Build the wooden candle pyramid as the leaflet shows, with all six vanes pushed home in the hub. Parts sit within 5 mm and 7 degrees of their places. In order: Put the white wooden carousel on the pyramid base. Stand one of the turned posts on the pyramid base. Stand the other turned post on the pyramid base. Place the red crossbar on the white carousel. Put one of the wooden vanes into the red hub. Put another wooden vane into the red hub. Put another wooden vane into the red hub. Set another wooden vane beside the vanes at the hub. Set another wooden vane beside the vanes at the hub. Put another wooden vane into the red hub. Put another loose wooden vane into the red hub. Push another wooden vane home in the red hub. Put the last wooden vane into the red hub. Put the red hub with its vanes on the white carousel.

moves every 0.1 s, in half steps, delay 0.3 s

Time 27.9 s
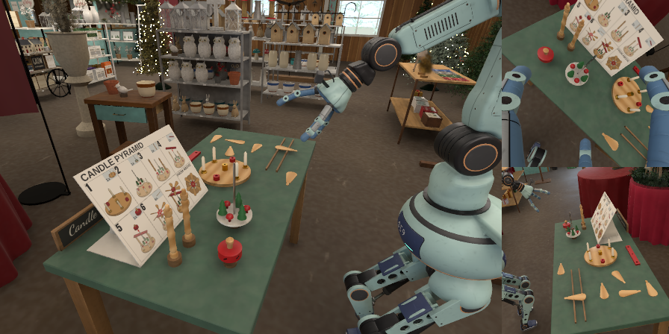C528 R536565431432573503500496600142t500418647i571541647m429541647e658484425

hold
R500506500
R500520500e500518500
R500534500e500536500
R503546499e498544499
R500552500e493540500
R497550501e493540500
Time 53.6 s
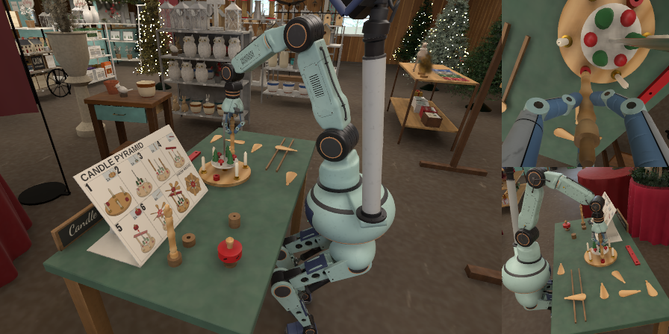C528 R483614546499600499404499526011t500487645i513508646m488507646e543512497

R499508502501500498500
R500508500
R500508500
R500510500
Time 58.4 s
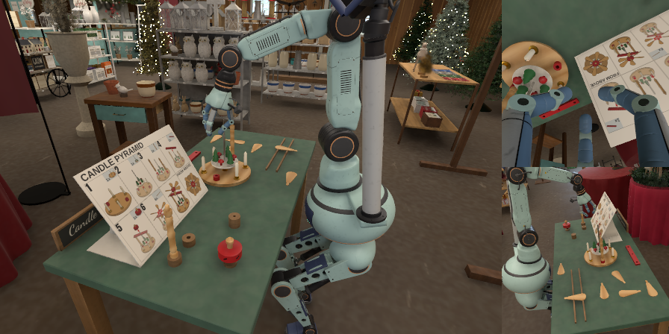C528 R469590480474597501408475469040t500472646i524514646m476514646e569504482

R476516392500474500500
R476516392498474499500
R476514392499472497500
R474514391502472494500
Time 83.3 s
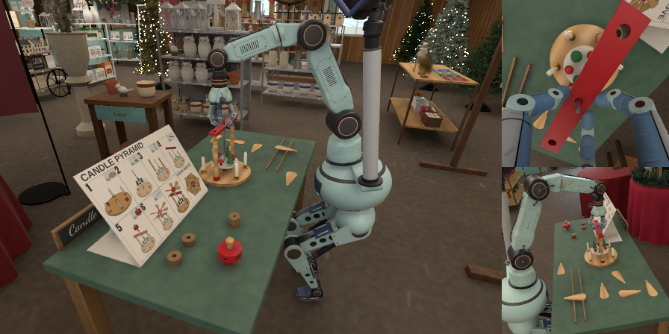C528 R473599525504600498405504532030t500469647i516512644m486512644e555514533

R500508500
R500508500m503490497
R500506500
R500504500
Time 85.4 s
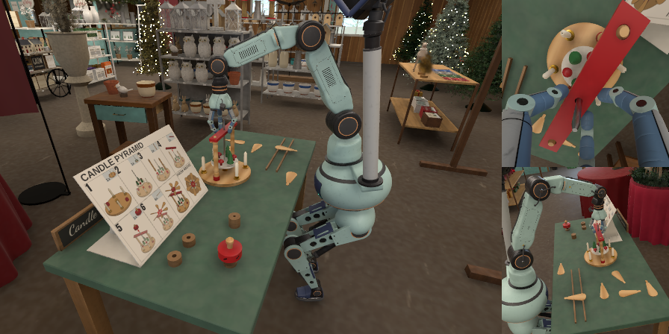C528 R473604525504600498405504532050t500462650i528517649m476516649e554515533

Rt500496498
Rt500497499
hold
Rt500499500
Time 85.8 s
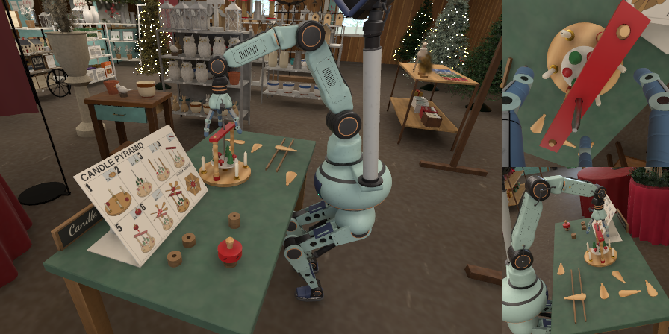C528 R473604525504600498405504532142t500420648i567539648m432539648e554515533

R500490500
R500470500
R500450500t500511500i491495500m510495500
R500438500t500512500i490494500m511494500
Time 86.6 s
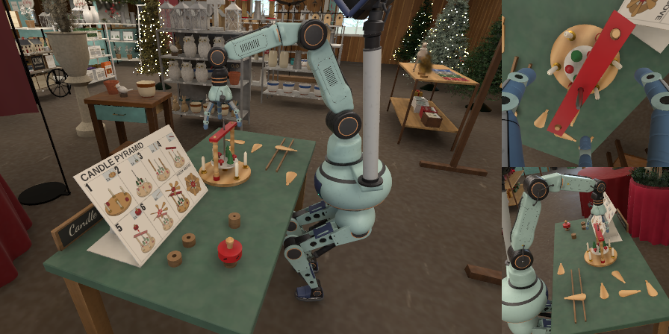C528 R473595525503600498405504532130t500426647i564537648m437536647e556514533

R492512569506472521500t500505500i490494500m510494500
R490518573508470520500t500507500i489494500m510494500
R489522574511470519500t500508500i490494500m510494500
R489526577512470518500t500509500i490494499m510494497
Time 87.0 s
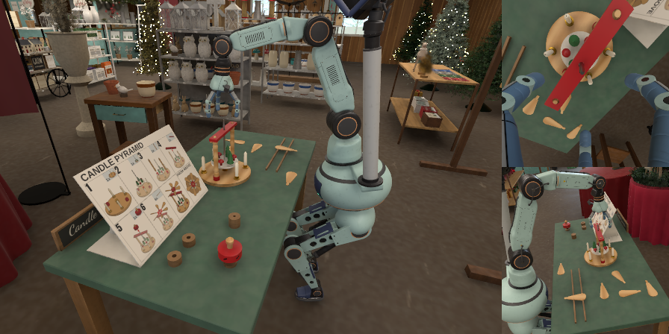C528 R472589535493600499402493520108t500435647i553531647m449530647e562511535

R489532577514470514500t500509499i490494494m510494492
R487540580516468508500t500509500i490494491m508496492
R488546583517468504500t500508500i495497494
R488550583516468501500t500512494i496498495m503499496
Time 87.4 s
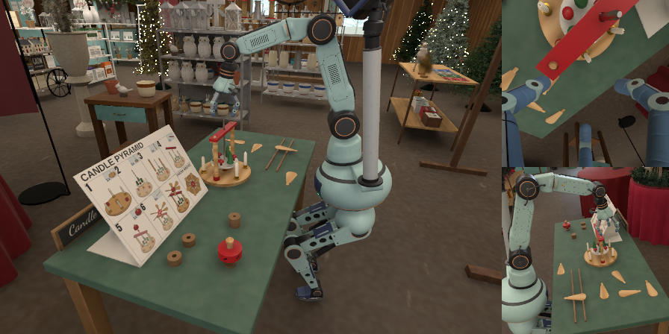C528 R469594551479598502402479496084t500444647i542524646m460523646e566510537

R488552583514466500500t500512490i498499497
R487552585516466498500t500508496i496498498m503498498
R487552585517468497500t500502502i494496497m505496497
R488552583515466496500t500499501i500500499m499500500
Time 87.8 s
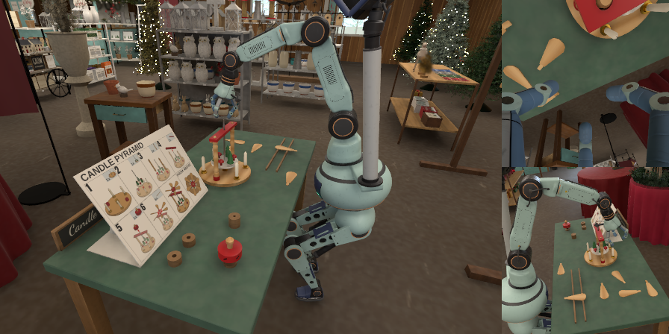C528 R466603569474596506407477471062t500456646i532519639m469518638e561512541

R486552582513466494500t500502496i501500500m499500500
R487552585513466494500t500503497i499499500m502499500
R485552584513468492500t500502496i502501500m499501500
R486552582509468489500i502501500
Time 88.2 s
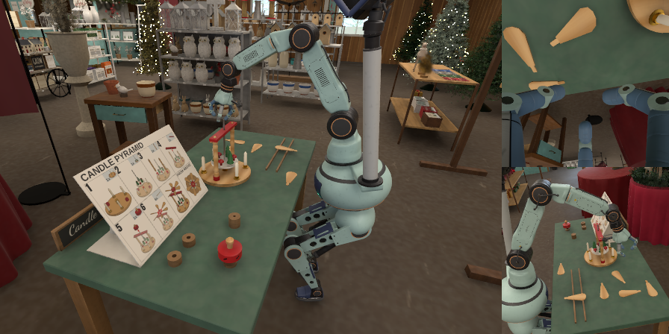C528 R463615587474596510418483446051t500463642i527516635m473516635e552518549

R486550579506468484500
R487548578502468482500
R488546576499470483500
R487546573498470482500
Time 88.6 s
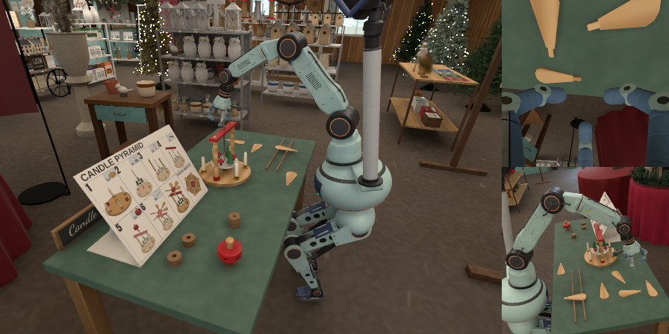C528 R460626605477597511433493426051t500466637i529517636m471517636e542528559

R487544570496472481500
R486540565492474483500
R491538554493478486500
R494536534496486492500
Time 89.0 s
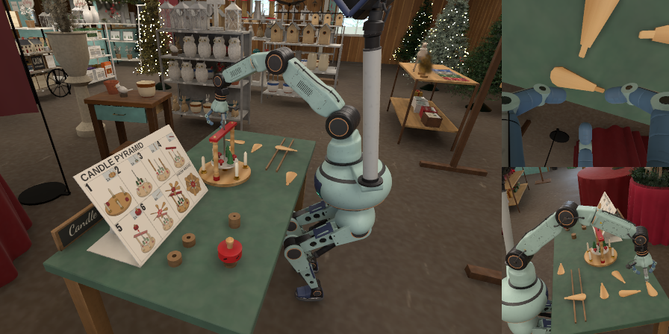C528 R458636622489599506452500412053t500466636i530517636m470517636e532545572

R495532518498494496500
R498530506
R499528502
R500512500502500501500
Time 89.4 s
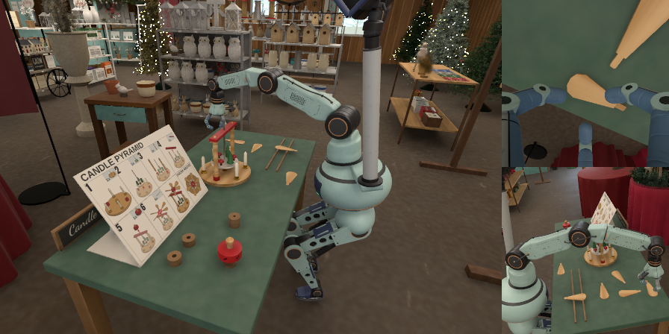C528 R456645633499600500467500406053t500466636i530517636m470517636e526567583

R500502500
hold
hold
R499512502
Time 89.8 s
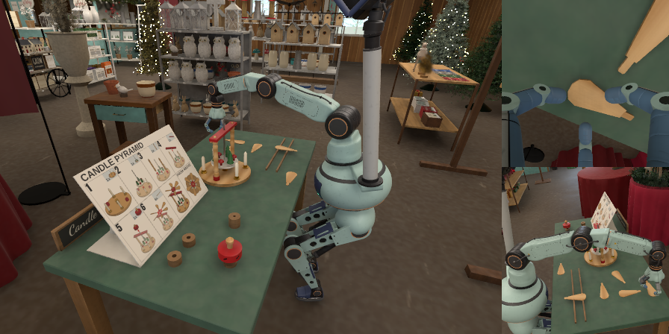C528 R456650634500600500468500405053t500466636i530517636m470517636e525571584

R499524502
R499528502499498502500
R499524502
R499520502
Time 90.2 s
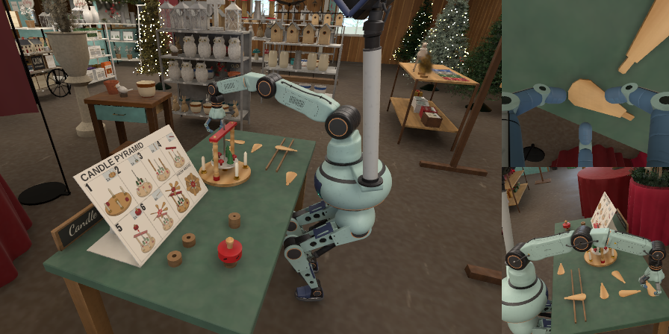C528 R456651634500600500468500405053t500466636i530517636m470517636e525572584

R499518502t500502498i497499497m502499497
R500514500i497499499m502498499
R500508500t500507497i491495497m509495497
R499506497t500511495i486492493m514492493
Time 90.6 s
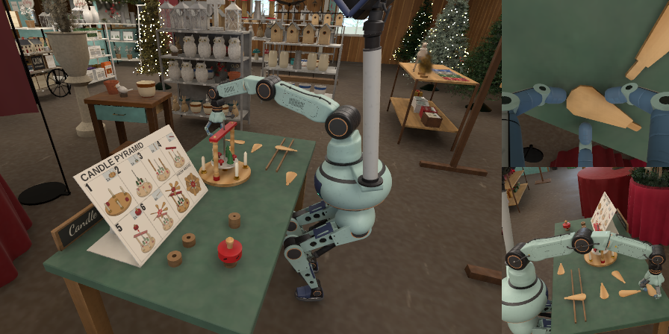C528 R456656634499600500469500405053t500466636i530517636m470517636e525575585

hold
R500504500t500505498i490495496m509496496
Rt500503500i491497497m508497497
Rt500507498i486494494m513494494
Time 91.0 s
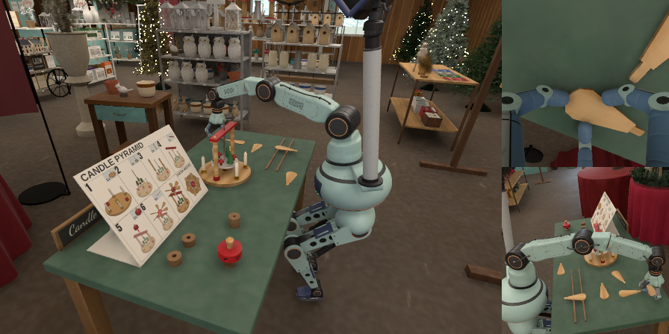C528 R455658634499600500469500405045t500470634i527515634m474515634e524575585

Rt500508497i485494493m514493493
Ri485493492m515493492
R500504500498500499500t500509497i484493492m516492492
Rt500510496i483492491m516492491
Ri482492491m517491491
R500500500i481492490m518491490
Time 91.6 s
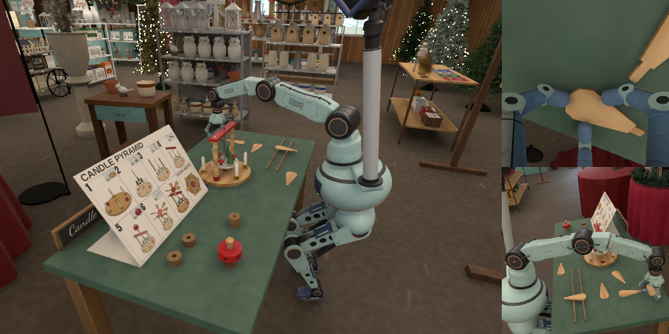C528 R455658634499600500469500405044t500471633i527514633m474514634e524575585

R500480500t500511495
R501458496502500501500t500512495i480491489m519490489
R495446475504496508500t500512494i479491488m520490488
R490450450506492516500
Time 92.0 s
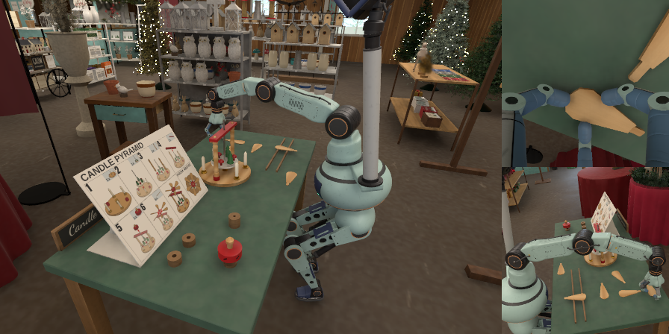C528 R455658634500600499469499405044t500471633i527514634m473514634e524576585

R485452425511490524500t500513493i478490487m522489487
R484454408514488529500
R486454399514486529500t500515493i476490486m523489486
R487456397513486528500t500515492i476489485m524488485
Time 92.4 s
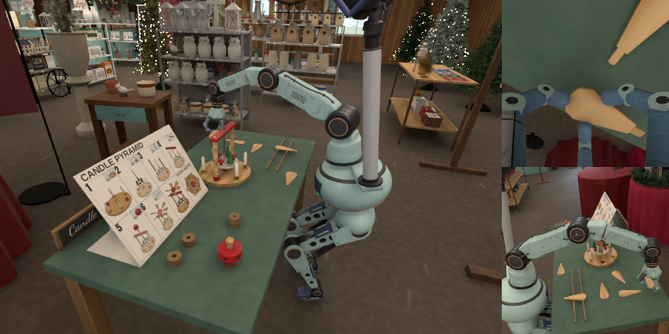C528 R454648629493600502472500404044t500471633i527514634m473514634e526561579

R487456400512486525500
R487456400511486524500t500516491i474488483m525487483
R487456397509484523500
R488456398507484519500t500517491i473488482m526487482
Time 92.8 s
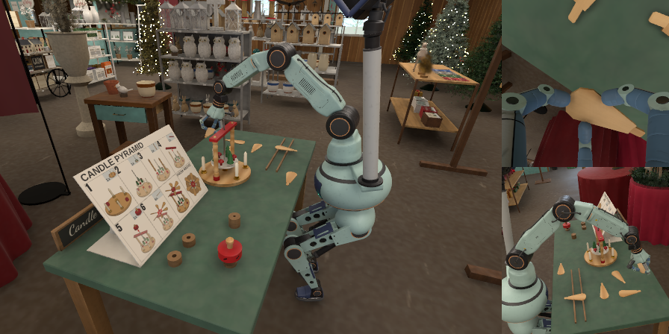C528 R450637606469594512482506402044t500471633i527515634m473515634e534537563

R490456400504486515500
R492454401504486512500t500518490i472487481m527486481
R493454399503486509500
R493456399502486508500
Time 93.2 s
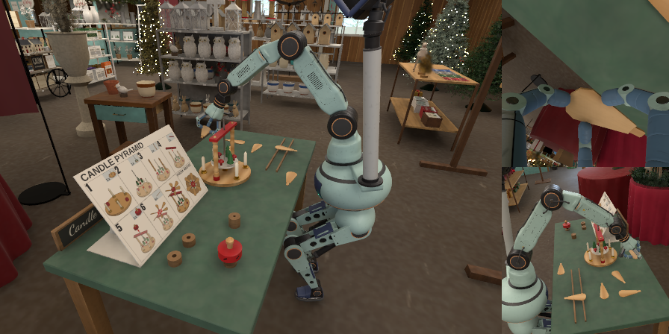C528 R447627584453587514491511401044t500471633i527515634m473515634e543525551

R493456399499484504500
R494454400498484503500
R496454401497484501500
R499454401497484498500
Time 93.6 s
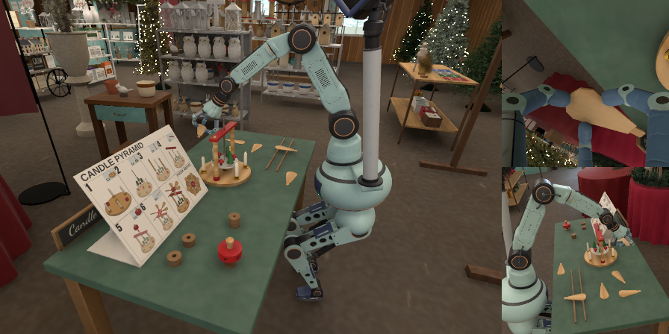C528 R445617562445583510501513401044t500472633i527515634m473515634e550518542

R500456399496484499500
R501460397497484501500
R502464396497484501500
R505470395496484499500
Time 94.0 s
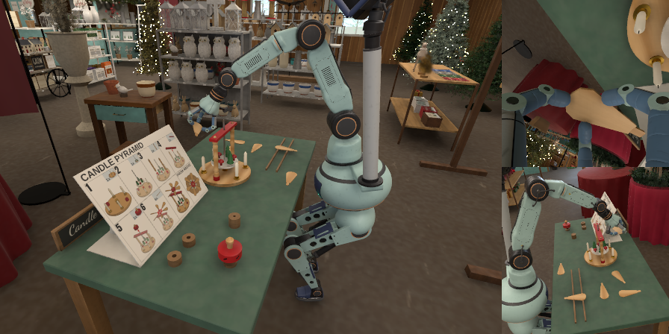C528 R445608542445583504511512401044t500472633i527515634m473515634e556514536

R506478393496482499500
R507486392496482499500i472488481m528487481
R510502391497482498500
R512516392497482498500
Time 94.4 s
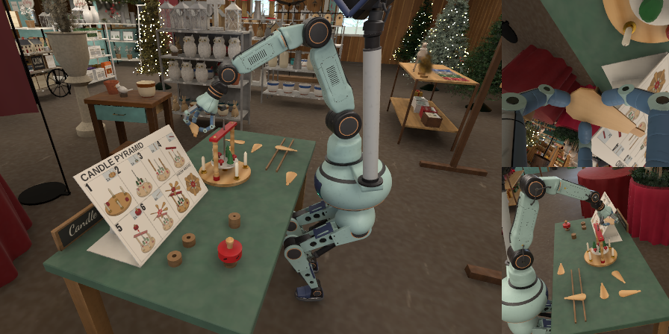C528 R446599517445583495524510403044t500472633i527515634m473515634e559512532

R512528395497484498500
R513538398497484498500
R515544402497484498500
R518548401498484496500
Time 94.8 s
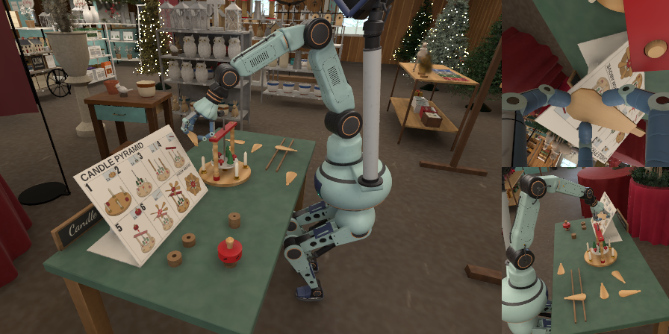C528 R448601493447584486536508407044t500472633i527515634m473515634e558513528

R518548401498484496500
R520548401498484496500
R522546402501484496500
R522546402502484497500
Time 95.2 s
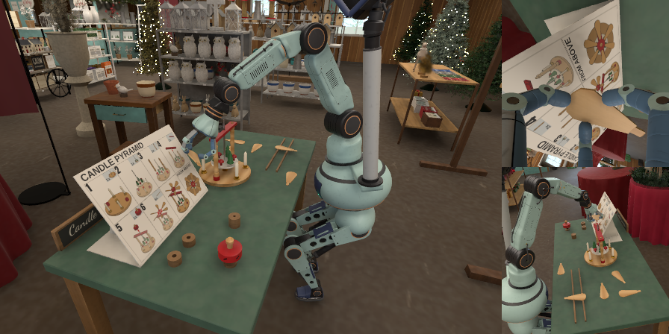C528 R452610471451585479547505412044t500472633i527515634m473515634e552517521

R522546402501484498500i471488480m528486480
R525546404502486501500
R527546405503488502500
R527542410505488503500
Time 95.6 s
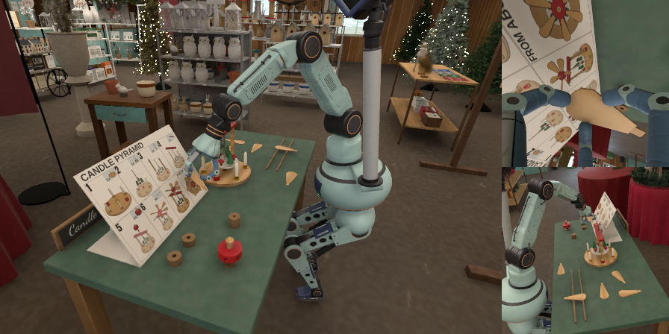C528 R456619452456586475556505417044t500472633i527515634m473515634e546523511

R521538425504490505500
R518532445502494504500
R513528466501496503500
R511528481t500516491
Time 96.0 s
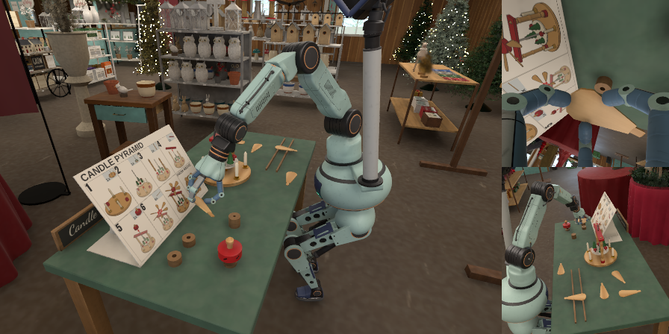C528 R462630429457586474564509424044t500472633i527515634m473515634e543531500

R508532488
R508534491
R507532493
R507528493
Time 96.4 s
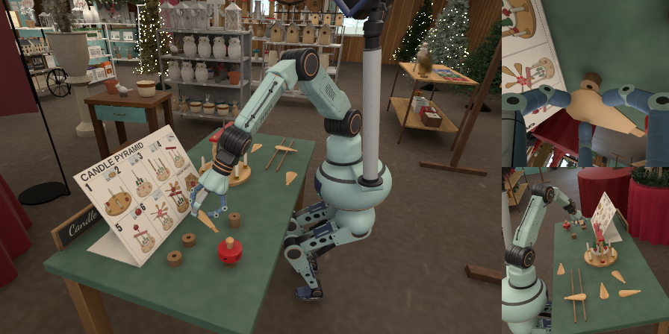C528 R465636422456586473566511426044t500472633i527515634m473515634e542535494

R505518496
hold
hold
hold
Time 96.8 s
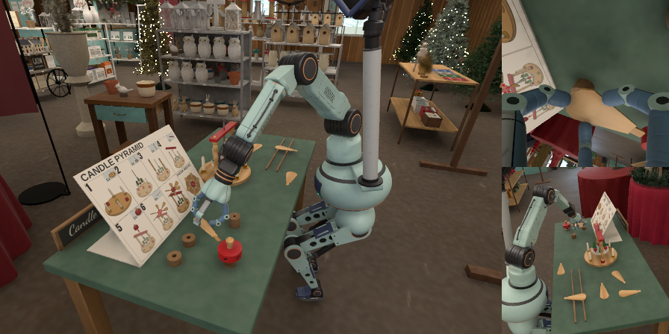C528 R466643421456586473566511425044t500472633i527515634m473515634e540538491

R501498498502498501500
R504498498
R505500496501498498500i470489480m529487479
R505500496501498498500
R505500496
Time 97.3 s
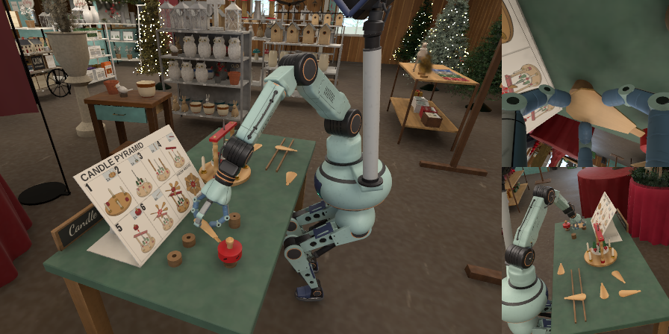C528 R467643421456586473566511426044t500472633i527515634m473515634e540539491

R505500496
R505500496
R503500495502500501500
R503496495502500504500
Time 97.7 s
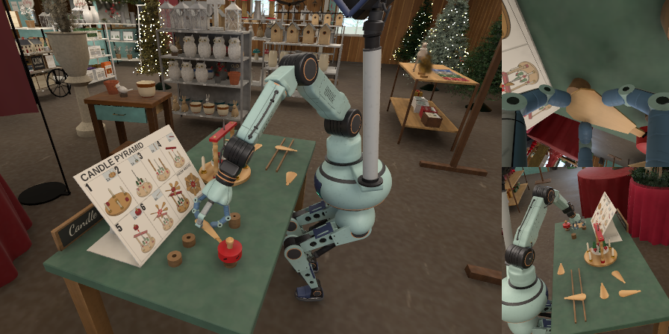C528 R468643420457586473567511427044t500472633i527515634m473515634e541538490

R503494495504500505500
R505492496507500504500
R506492494507500504500
hold
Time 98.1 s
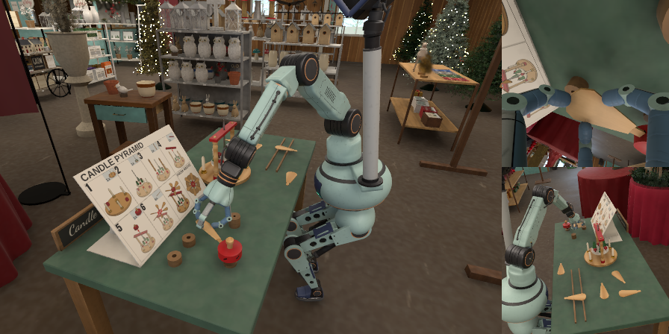C528 R468643419456586474567513427044t500472633i527515634m473515634e541538490

hold
hold
R508502503499506502500
R514502504498512503500
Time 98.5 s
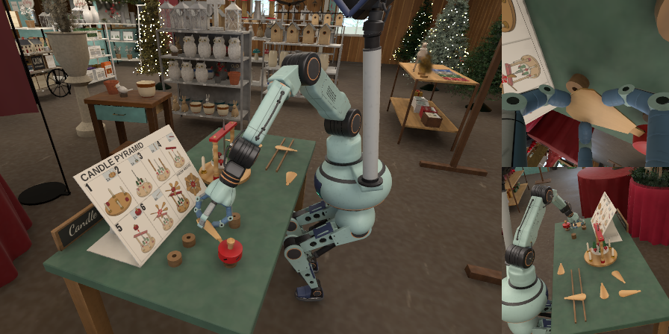C528 R469641418453585478566517427044t500472633i527515634m473515634e543538489

R516502498499510502500
R513502492
R509502489500500500500
R509504489
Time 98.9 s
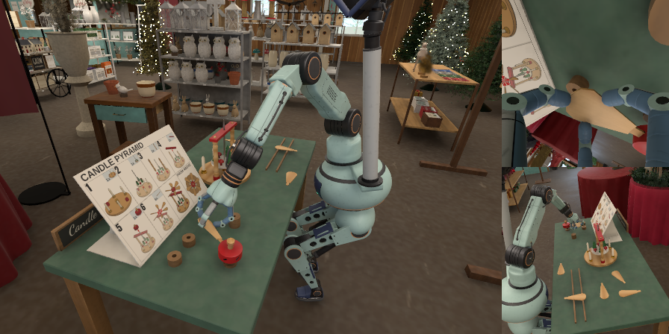C528 R470641419451585479563518424044t500472633i526515634m473515634e543537489

R511504488
R512504486
R512502486
R511502488t500516492m530487479
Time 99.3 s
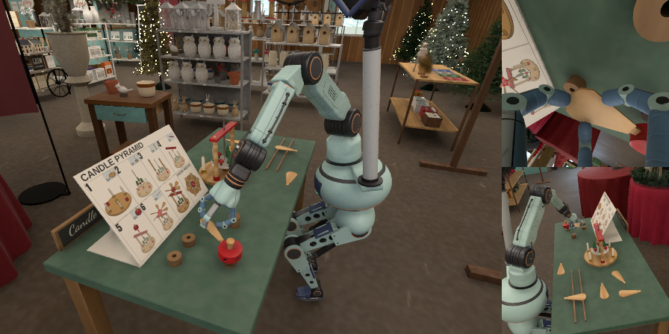C528 R472642418450584480561518423044t500472634i526515634m473515634e544537487

R507502490
hold
hold
hold
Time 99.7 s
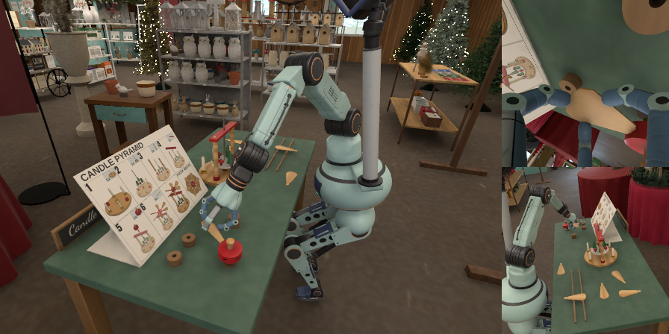C528 R473642416450584480561518423044t500471634i526515634m473515634e545538486

R503504499495500497500
R499508502492500494500t500512494i476492486m524489485
R498508503492498494500t500504498i491497496m509496496
R498506503493500496500t500499500i501500500m499500500
